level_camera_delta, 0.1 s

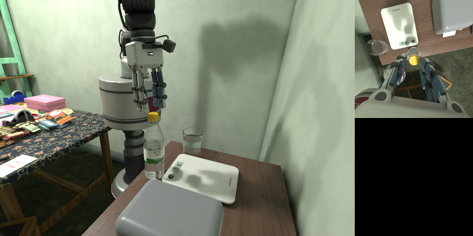R -71 143 481, 11 99 -8, -74 3 -67, 44. Camera 392, 1 37 93, 100 -3 0

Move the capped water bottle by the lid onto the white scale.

R494500503487487483510
